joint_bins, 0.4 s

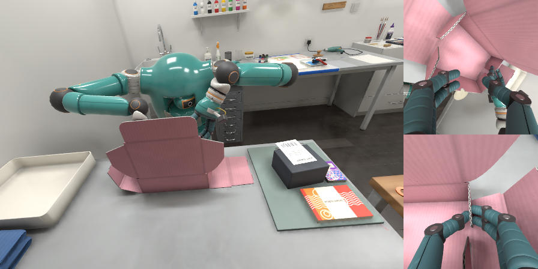R joints 115 65 -79 124 -131 80 2, 583 -114 850, 68 2 -73, 1 -100 -3, 0, tips 0 -7 143, 12 7 144, -12 8 145. L joints 109 72 -55 109 -76 68 5, 534 74 937, 19 -54 -82, 45 -69 56, 40, tips 0 29 145, 12 -27 147, -12 -28 147. Torso joints 326. Base. Camera 1044 119 1293, -83 -2 -56, 4 99 -9

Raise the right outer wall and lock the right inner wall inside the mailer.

129 128 128 128 128 128 128 0 128 128 128 128 128 128 128 128 128 100 141 146 132 143 109 46 81 128 128 128 128 128 128 128 128 128 127 128 128 128
